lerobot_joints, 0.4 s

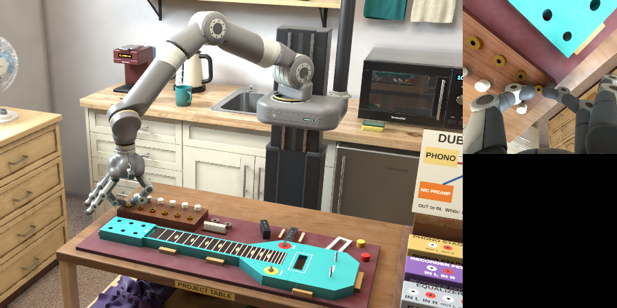R joints 37 60 7 74 -23 54 10, 604 -365 47, 0 0 -100, 60 -80 0, 11, tips 0 -20 158, 30 118 163, 0 14 160, -30 119 162. Torso joints 871. Base. Camera 1970 448 809, -88 -31 -35, -34 94 2
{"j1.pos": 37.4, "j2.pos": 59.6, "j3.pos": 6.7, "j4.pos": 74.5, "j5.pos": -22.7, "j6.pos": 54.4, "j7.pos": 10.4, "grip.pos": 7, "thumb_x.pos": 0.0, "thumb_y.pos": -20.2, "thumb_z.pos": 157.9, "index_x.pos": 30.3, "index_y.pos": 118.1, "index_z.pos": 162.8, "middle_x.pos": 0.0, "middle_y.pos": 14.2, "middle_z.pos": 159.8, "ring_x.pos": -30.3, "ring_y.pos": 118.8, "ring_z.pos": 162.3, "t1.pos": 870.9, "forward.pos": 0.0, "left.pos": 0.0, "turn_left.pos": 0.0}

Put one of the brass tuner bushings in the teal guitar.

{"j1.pos": 37.3, "j2.pos": 57.7, "j3.pos": 6.6, "j4.pos": 74.8, "j5.pos": -22.8, "j6.pos": 56.2, "j7.pos": 9.8, "grip.pos": 0, "thumb_x.pos": 0.0, "thumb_y.pos": -16.2, "thumb_z.pos": 155.9, "index_x.pos": 30.3, "index_y.pos": 109.8, "index_z.pos": 168.9, "middle_x.pos": 0.0, "middle_y.pos": 8.3, "middle_z.pos": 157.8, "ring_x.pos": -30.3, "ring_y.pos": 108.8, "ring_z.pos": 169.8, "t1.pos": 871.0, "forward.pos": 0.1, "left.pos": 0.0, "turn_left.pos": 0.0}
